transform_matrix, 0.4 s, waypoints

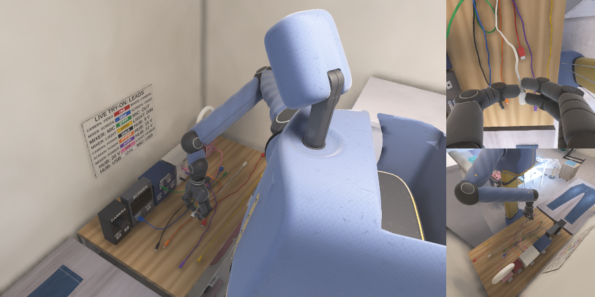R 431 -379 137, 4 4 -100, -92 38 -2, 4, tips 0 -12 157, 15 9 159, -15 19 159. Base. Camera 96 514 1234, 19 -76 -61, -96 -28 4
matrix: -0.381 -0.924 0.040 0.431 -0.923 0.382 0.036 -0.379 -0.049 -0.023 -0.999 0.137; gripper: 0.004; thumb: 0.000 -0.012 0.157; index: 0.015 0.009 0.159; middle: -0.015 0.019 0.159
base: 0.000 0.000 0.000

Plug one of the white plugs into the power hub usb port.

matrix: -0.644 -0.763 0.064 0.428 -0.760 0.647 0.061 -0.441 -0.089 -0.009 -0.996 0.156; gripper: 0.000; thumb: 0.000 -0.002 0.151; index: 0.015 0.000 0.154; middle: -0.015 0.010 0.155
